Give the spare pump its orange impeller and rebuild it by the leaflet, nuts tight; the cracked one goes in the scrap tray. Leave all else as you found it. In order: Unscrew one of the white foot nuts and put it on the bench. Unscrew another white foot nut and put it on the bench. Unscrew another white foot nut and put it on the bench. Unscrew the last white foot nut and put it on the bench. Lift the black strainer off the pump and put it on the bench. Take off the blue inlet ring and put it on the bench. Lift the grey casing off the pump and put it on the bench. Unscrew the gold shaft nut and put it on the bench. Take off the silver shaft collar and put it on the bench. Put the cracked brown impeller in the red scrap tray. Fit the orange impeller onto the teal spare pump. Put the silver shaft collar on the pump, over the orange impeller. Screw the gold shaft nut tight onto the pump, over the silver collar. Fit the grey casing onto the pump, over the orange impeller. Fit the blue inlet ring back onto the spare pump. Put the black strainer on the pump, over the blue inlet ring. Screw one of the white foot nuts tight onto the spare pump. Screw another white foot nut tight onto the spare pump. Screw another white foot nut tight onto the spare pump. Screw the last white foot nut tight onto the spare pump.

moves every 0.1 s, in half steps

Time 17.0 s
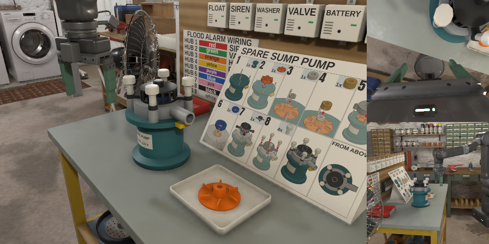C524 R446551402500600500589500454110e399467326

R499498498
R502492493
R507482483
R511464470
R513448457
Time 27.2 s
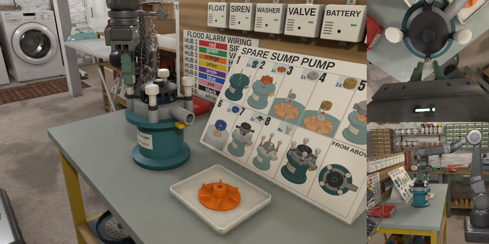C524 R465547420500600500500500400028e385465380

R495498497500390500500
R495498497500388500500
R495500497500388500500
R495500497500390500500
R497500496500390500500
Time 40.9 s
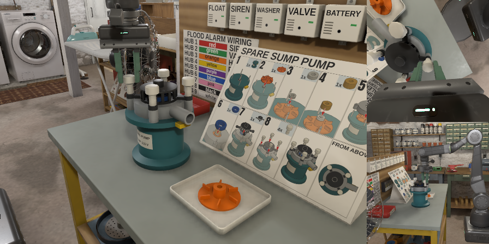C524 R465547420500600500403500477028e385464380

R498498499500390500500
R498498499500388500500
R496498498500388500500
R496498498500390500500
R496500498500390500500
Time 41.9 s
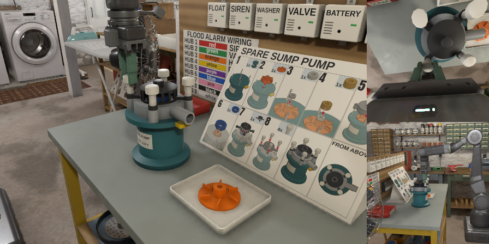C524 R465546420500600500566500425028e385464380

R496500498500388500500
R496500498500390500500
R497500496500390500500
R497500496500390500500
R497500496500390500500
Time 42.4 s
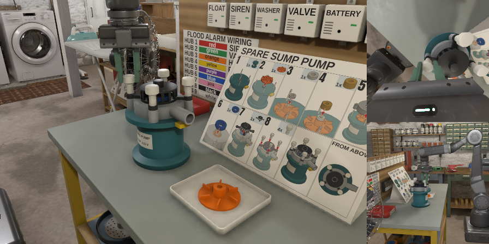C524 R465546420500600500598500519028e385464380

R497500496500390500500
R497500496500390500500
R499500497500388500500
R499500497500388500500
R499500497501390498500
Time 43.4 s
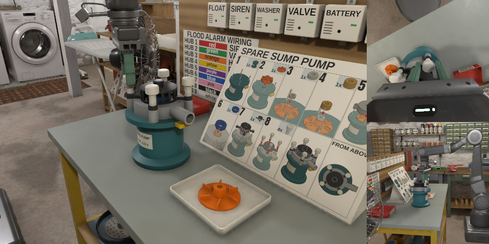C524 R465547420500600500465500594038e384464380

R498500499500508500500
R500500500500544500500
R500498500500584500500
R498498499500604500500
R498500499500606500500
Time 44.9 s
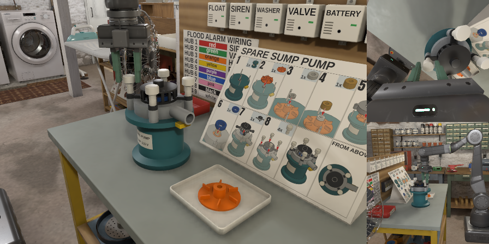C524 R465546420500600500600500494036e384464380

hold
hold
hold
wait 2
R498500499500492500500
R498500499500456500500
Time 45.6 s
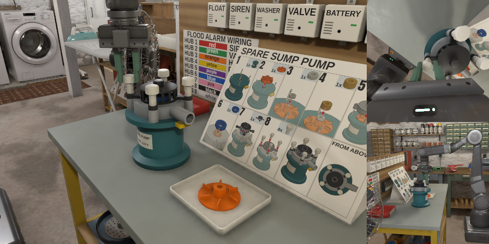C524 R465546420500600500600500496028e385464380

R498500499500416500500
R498500499500398500500
R498500499500394500500
R498500499500394500500
R496500498500394500500
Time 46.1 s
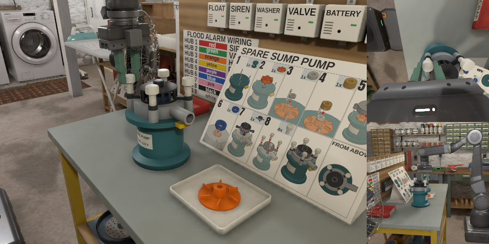C524 R465546420500600500565500576028e385464380

R496500498500394500500
R496500498500394500500
R496500498500394500500
R496500498500402500500
R498496499500438500500
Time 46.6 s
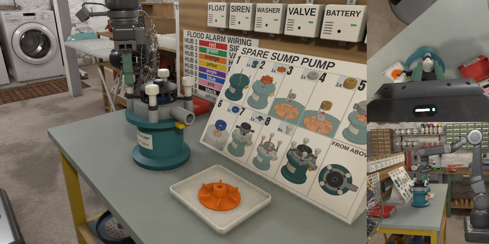C524 R465546420501600500475500597028e384464380

R498494499
R498494499500496500500
hold
hold
hold
R498480499
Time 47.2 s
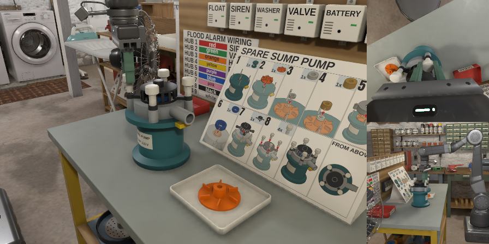C524 R465546420501600500465500594028e384464380

R498460499500504500500
R500454509500524500500
R506462520500548500500
R512478535499576502500
R517492543499598502500
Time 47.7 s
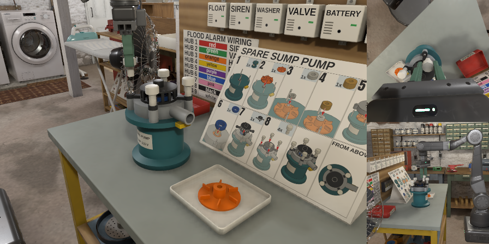C524 R466536424500600500499500600028e385465381

R517500548500608500500
R517500548501612498500
R517502548501614498500
R517506548502612501500
R517510548502612501500
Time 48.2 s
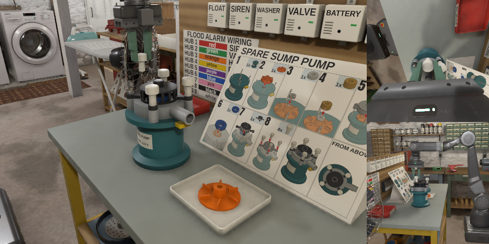C524 R471537437500600500585500552028e393467389

R517516548500614500500
R516528550500614500500
R516544550500612500500
R517564548501612498500
R515582547501612498500
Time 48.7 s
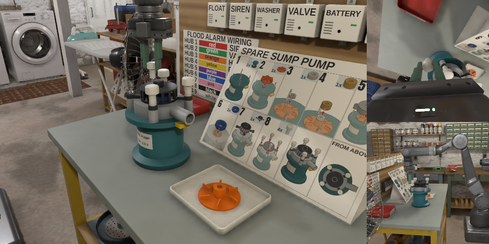C524 R476547451500600500587500451028e401472400

R513600542503604499500
R513614537503592499500
R510618529502572501500
R507614523500552500500
R503594512501534498500
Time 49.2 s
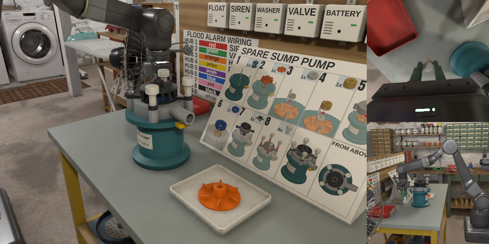C524 R480578461500600500529500404028e411480412

R500570504501520498500
R500546500
R500532500500502500500
R500516500
hold
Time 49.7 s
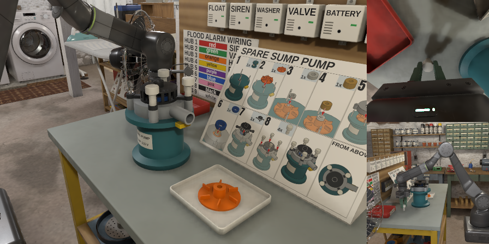C524 R480590462500600500520500402028e415483416

hold
R499500497500500500511
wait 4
R498498499
hold
hold
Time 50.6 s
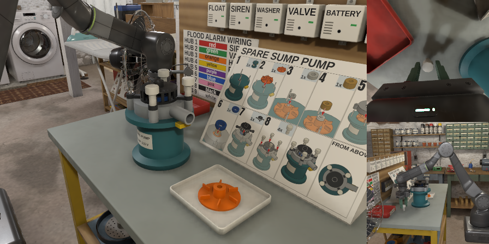C524 R480590462500600500520500402039e415483416

hold
R498480499
R499460497
R499446497500502500500
R500438496500506500505
R502422490500514500500
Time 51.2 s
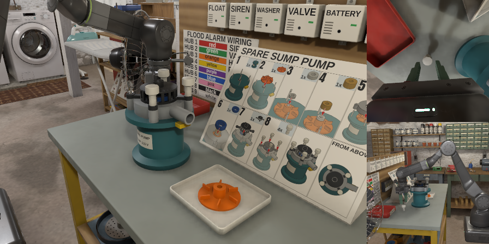C524 R480580461500600500518500402039e412481413

R505404485502522501500
R508390479502530501500
R509382476500538500500
R513382468500552500500
R515390459499566502500
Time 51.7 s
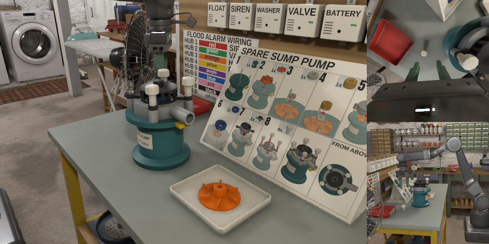C524 R483551456501600501485501401044e407475404

R521416446499584502500
R527448438500598500500
R529474434500606500500
R527488433500608500500
R527496433500608500500
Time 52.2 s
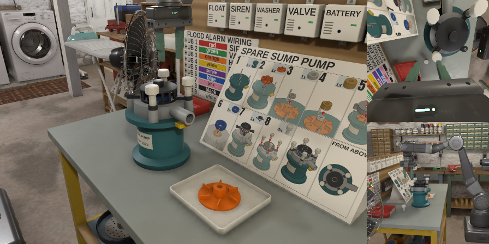C524 R490538440500600501413500451044e408473397

R527498433500608500500
R527498433500608500500
R526498435498606499500
R525498439498600499500
R521500446500588500500
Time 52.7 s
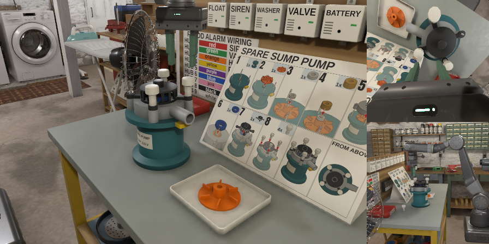C524 R497537424500600500407500537044e410473392

R515498459500568500500
R510498474500546500500
R504498486500522500500
hold
hold
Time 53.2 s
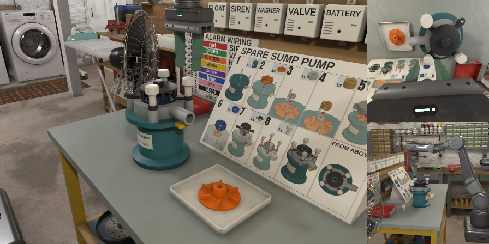C524 R501537416500600501434499575044e412473390

R496498500498500499500
hold
hold
hold
hold
R498518499
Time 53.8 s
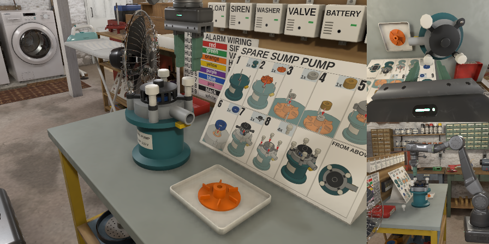C524 R501538416500600500434500575044e412473390

R497536501
R497542501
R497536501
R498520499
hold
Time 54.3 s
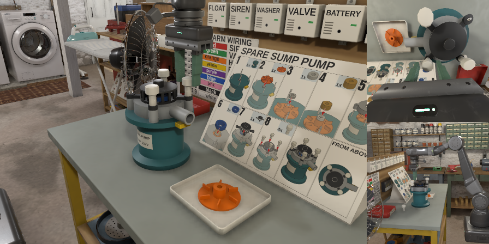C524 R501547416500600500434500575044e413473391

hold
R498500499502500501460
R498500499500500500460
R498498499500500500460
R496498500
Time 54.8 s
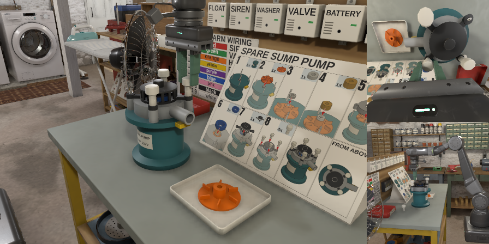C524 R501547416500600500434500575029e413473391

R496498498501500498470
hold
hold
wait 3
R498498499500454500500
R498498499500408500500
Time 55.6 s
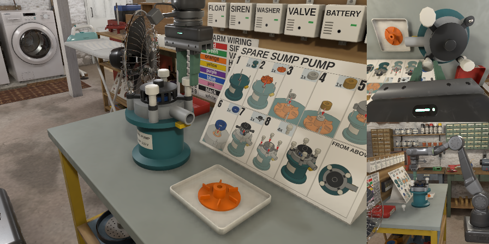C524 R501547416500600501425500566028e413473390

R498498499500390500500
R498498499500390500500
R498498499500390500500
R498498499501390498500
R498498499501390498500
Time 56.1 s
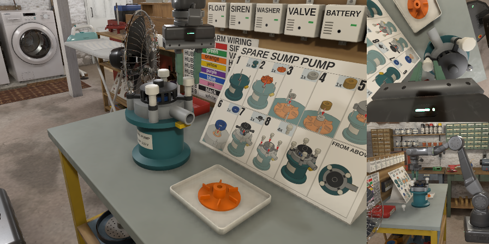C524 R501547416500600500405500469028e413473391

R498498499501390498500
R498498499501388498500
R498498499501388498500
R498498499501390498500
R498498499501390498500
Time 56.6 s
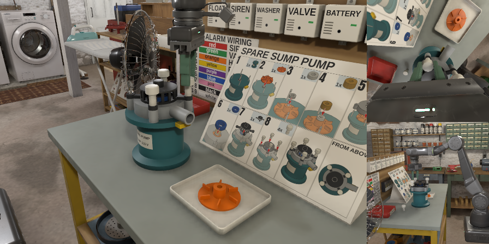C524 R501547416500600500478500402028e413473391

R498498499501390498500
R498500499501390498500
R498500499503390499500
R498500499502390501500
R498500499500388500500
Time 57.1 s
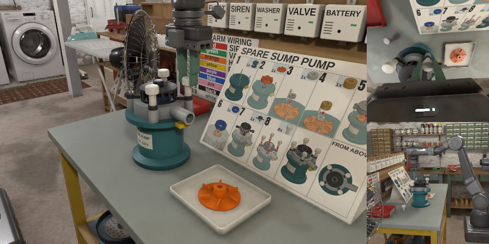C524 R501546416500600500572500431028e413473391

R498500499500388500500
R498500499500390500500
R498500499500390500500
R498500499500390500500
R496500498500390500500
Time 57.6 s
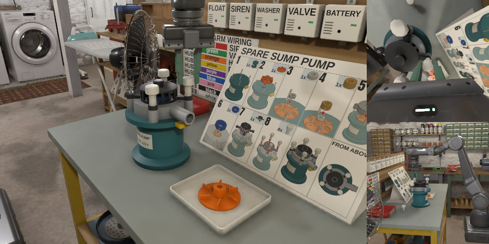C524 R501546416500600500596500527028e413473391

R496500498500390500500
R498500499500390500500
R498500499500388500500
R498500499500388500500
R498500499500390500500
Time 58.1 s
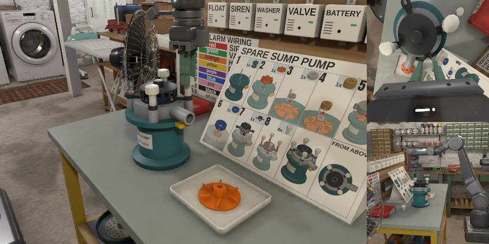C524 R501546416500600500525500597028e413473391

R496500498500398500510
R496500498500436500508
R498500499500476500500
hold
hold
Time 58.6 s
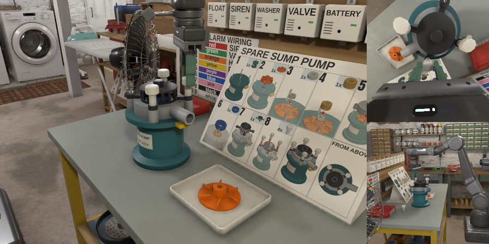C524 R501547416500600500476500597036e413473391

hold
R496498498500508500500
R496498498500546500500
R497498501500588500500
R497498501500606500500
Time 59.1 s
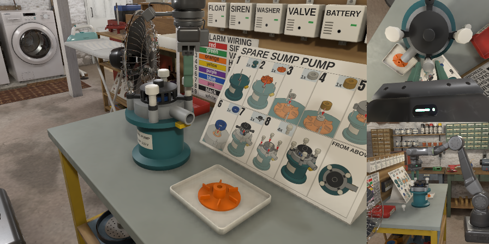C524 R501547416500600500500500600036e413473391

R498498499500610500500
R496498498500610500500
R496498498500610500500
R498498499500610500500
R498498499500612500500
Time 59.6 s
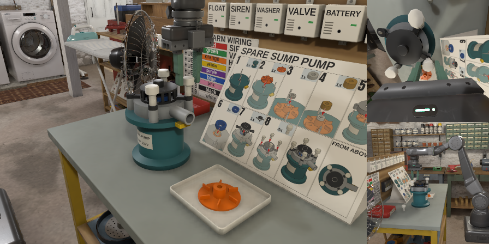C524 R501547416500600501590500543036e413473390

R498498499500612500500
R497498501500610500500
R497498501500610500500
R496500498500610500500
R496500498500610500500
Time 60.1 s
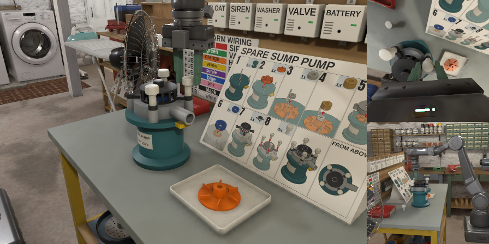C524 R501547416500600500583500444036e412473391

R498498499500610500500
R498498499502610501500
R498498499502610501500
R496498498500610500500
R496498500500610500500
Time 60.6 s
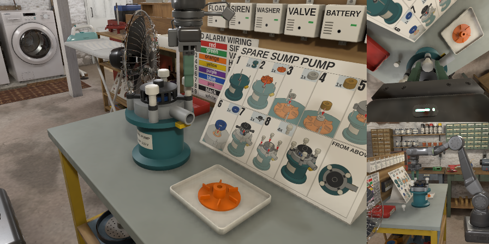C524 R501547416500600500494500400036e413473391

R497498501500610500500
R498498499500610500500
R498498499500610500500
R496498498500612500500
R498498499500612500500
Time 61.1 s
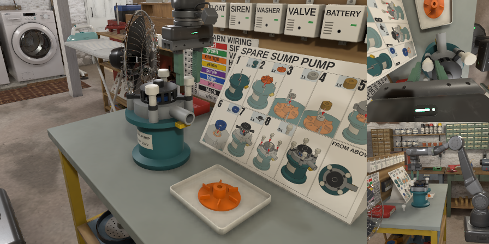C524 R501546416500600500417500445036e413473391

R498500499500610500500
R498500499500610500500
R496498498501610498500
R496498498501610498500
R498498499500602500500
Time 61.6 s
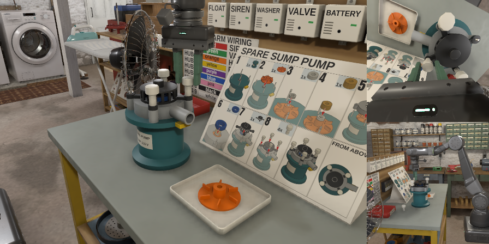C524 R501547416500600500415500553036e412473390

R499498502500564500500
R497498501500524500500
hold
hold
R498500499500498500485
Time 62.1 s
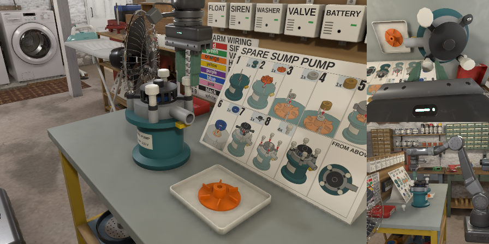C524 R501547416500600500434500575036e413473391

hold
R498498499
hold
R498498499501494498500
R498498499501454498500
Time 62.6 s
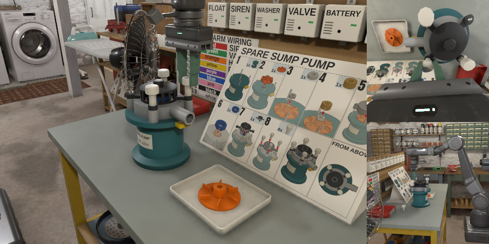C524 R501547416500600500432500573028e413473391

R498498499500412500490
R498498499500394500500
R498498499500390500500
R498498499500390500500
R498498499500390500500
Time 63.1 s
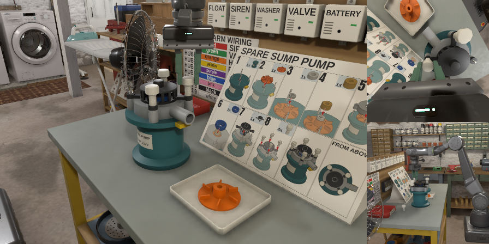C524 R501547416500600500401500489028e413473391

R498498499500390500500
R498498499500390500500
R498498499501390498500
R496498498501388498500
R498498499501388498500
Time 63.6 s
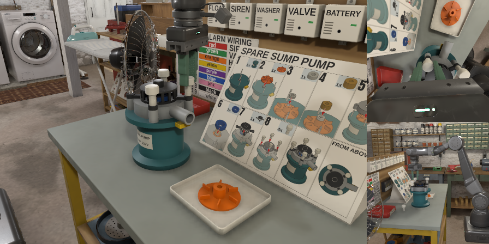C524 R501547416500600500459500409028e413473391

R498498499500390500500
R498498499501390498500
R498498499501390498500
R498498499500390500500
R498498499500390500500
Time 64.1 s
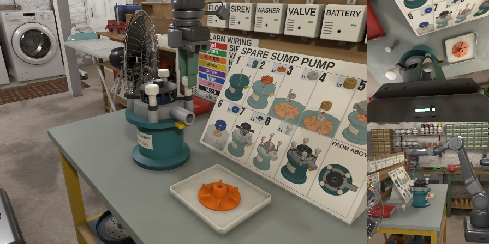C524 R501547416500600500557500418028e413473391

R496498498500390500500
R496498498500390500500
R496498498500388500500
R498498499500388500500
R498498499500390500500
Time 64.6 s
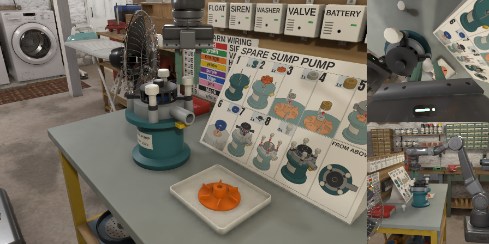C524 R501547416500600500600500507028e413473391

R498498499500390500500
R498498499500390500500
R498498499500390500500
R498498499500390500500
R498498499500390500500
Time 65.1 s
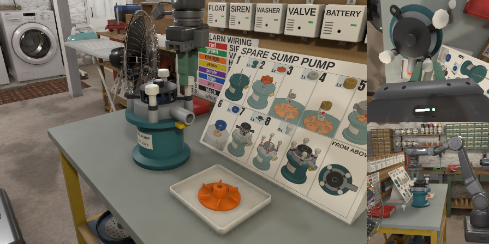C524 R501547416500600500545500589028e413473391

R498498499500388500500
R498498499500396500510
R498498499500436500508
R498500499501476498500
hold
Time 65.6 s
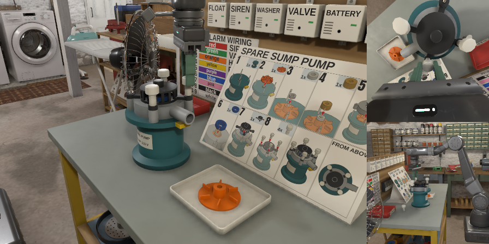C524 R501547416500600500476500597028e413473391

R498500499500500500500
R496498498
R496498498500508500500
R496498498500546500500
R497498501500588500500
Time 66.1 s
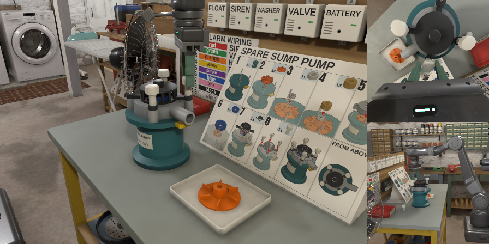C524 R501547416500600500482500598036e413473391

R497498501500608500500
R498498499500610500500
R498498499500610500500
R498498499500610500500
R496498498500610500500
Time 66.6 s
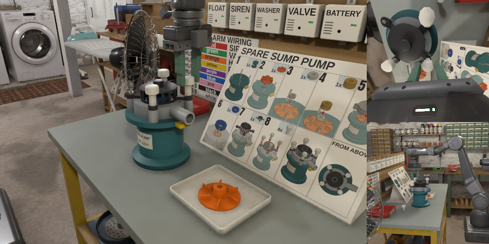C524 R501547416500600500580500560036e413473391

R496498498500610500500
R498498499500610500500
R497498501500610500500
R497500501500610500500
R498498499500612500500
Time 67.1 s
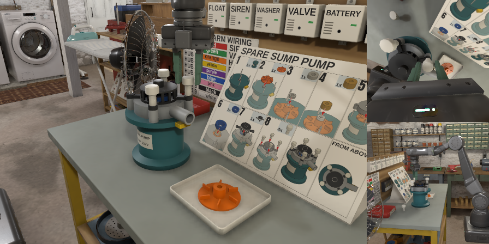C524 R501547416500600500593500463036e413473391

R498498499500612500500
R496498498500610500500
R496498498502610501500
R498498499502610501500
R498498499500610500500
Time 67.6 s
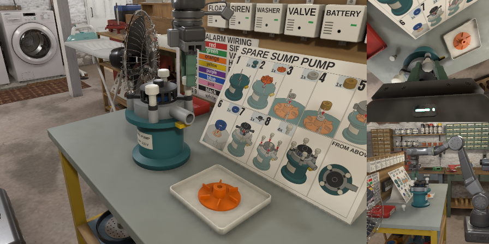C524 R501546416500600501515501401036e413473390

R497500501500610500500
R496498500500610500500
R496498498500610500500
R498498499500610500500
R498498499500610500500
